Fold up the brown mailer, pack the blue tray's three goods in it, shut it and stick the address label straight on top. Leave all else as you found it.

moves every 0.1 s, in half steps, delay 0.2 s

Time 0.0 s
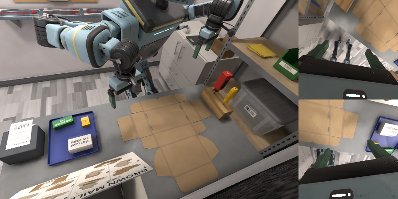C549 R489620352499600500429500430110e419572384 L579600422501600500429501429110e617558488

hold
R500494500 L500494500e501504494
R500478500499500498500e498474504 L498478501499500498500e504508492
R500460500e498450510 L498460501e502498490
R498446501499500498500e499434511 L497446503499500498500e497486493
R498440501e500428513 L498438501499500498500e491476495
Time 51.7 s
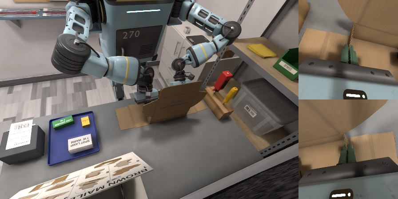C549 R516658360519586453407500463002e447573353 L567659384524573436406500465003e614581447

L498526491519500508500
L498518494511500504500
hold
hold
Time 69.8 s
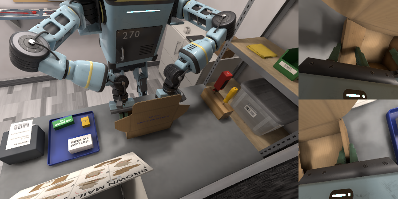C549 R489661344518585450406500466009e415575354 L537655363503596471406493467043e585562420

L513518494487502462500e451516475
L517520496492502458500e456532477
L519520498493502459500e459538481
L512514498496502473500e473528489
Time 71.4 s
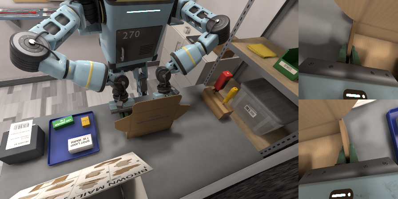C549 R489661344518585450406500466009e415575354 L542659362519585450406500465009e586567420

L502506499500498500495
hold
hold
L502510499500498500507
L502514499
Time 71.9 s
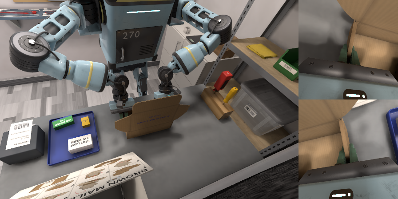C549 R489661344518585450406500466009e415575354 L542659362518585450406499465009e586567420

L502520499
L502520499
L502520499503498500507
hold
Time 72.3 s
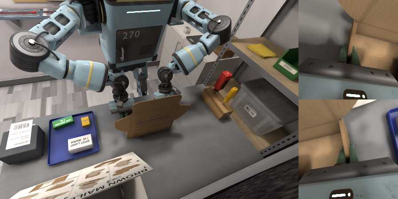C549 R489661344518585450406500466009e415575354 L542660362518585450406500465010e586568420

hold
hold
L500500500500500500500
hold
hold
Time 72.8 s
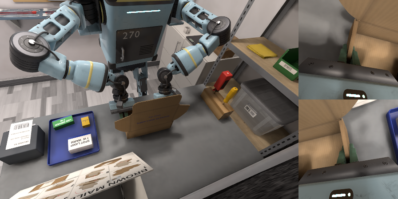C549 R489661344518585450406500466009e415575354 L542661362519585451406500465010e586569420

hold
hold
R501500502500500500519 L500502500500500500519
hold
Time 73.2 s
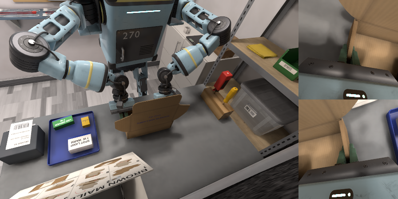C549 R489660344518585450406500466009e415575354 L542660362518585450406500465009e586569420

hold
L500500500
R498492501503500500500 L500492500501498502500
R498466504507500502500 L499468506505498503500
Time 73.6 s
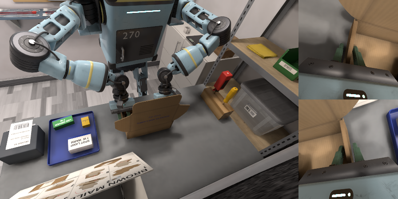C549 R489660344518585450406500466028e415575354 L542660362518585450406500465028e586569420

R498438507510500502500 L500442510509500505500e512452511
R496420508511500504500 L499420511512502506500e513434516
R496416511512500506500 L496416514514502504500e511436517
R496424511512502506500 L496422511514502504500e509446518
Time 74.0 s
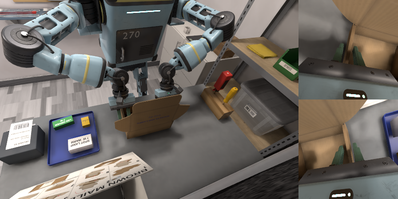C549 R489649345517588455406500466028e411567355 L542649364516588455406499465028e588560422

R496440508511502504500 L496438508511502504500e507458515
R498468504 L500466503
L500492503
hold
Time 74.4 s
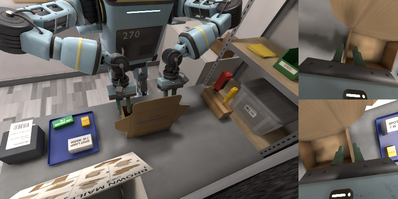C549 R488636347514591462406500466028e409559356 L541636366513591462406499466028e590551425

hold
hold
R500500500
B494498496
B481493486
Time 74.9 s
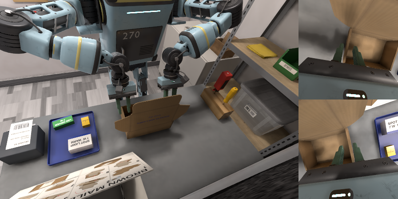C549 R488636347514591462406500466028e409559356 L541636365513591462406499466028e590551425

B467488475
B458485469
B458485469
B468489476
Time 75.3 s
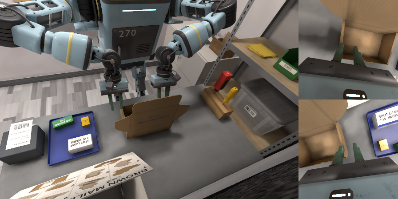C549 R471636356511591461404500472028e393559370 L526636371511592461404499472028e578551428

B484494488
hold
L508506491
hold
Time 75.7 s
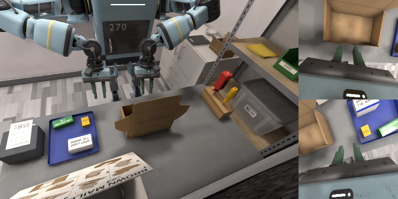C549 R459636364510591460403500477028e381559381 L514636376509591460403500476028e569551430

hold
hold
hold
hold
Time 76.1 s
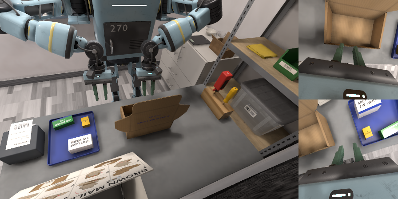C549 R460636363510591460403500477028e382559380 L515636376509591460403499476028e570551430

hold
hold
R504506466511492504500 L534490498502518499500
R505512429525484508530 L573482492506536498500
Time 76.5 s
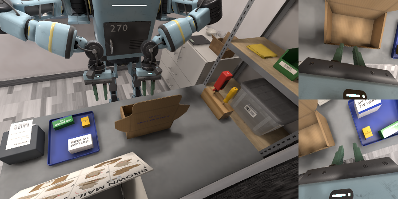C549 R460636363510591460403500477028e382559380 L515636375509591461403499476028e570551430

R498520412532480510500 L599476489509546498500
R480526418532478510500 L604476488509550498500e574490563
R447534450522482508500 L599474489506550498500
R417538487511486504500 L595472490506550498500
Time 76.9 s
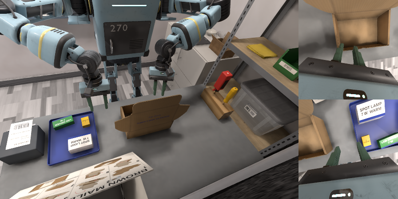C549 R458640347507598482407500464058e385561379 L533632374499593464400502507028e585549441

R412538512504492502500 L589474490507552497500
R423530519501494502500e439510529 L587474484506554495505e539536533
R449520513 L577478474506558498500
L562482465506562498500
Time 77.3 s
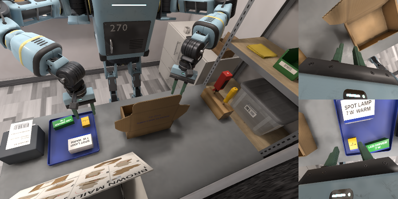C549 R441648347506599488410500457058e373564384 L553626371489595471410503543030e596553451

R497500500 L546480455504566499500
L531484452504566499500
L522486451504562499500
L521484450503560497500
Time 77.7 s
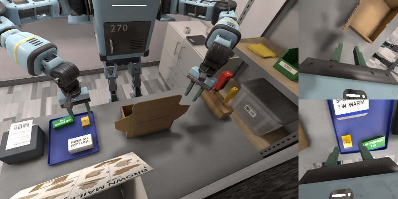C549 R439649348506599488410500457058e371565385 L564622362479596483438500579033e593560446

L515490465502544499500
L507496484500522500500
hold
hold
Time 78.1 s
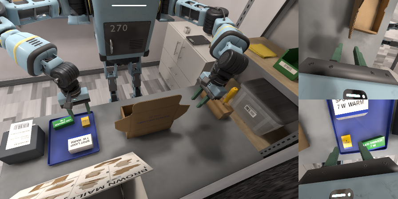C549 R439649348506599488410500457058e371565385 L566620355475597493466498594033e583564436

hold
hold
hold
R499500498 L500500497
R499498498
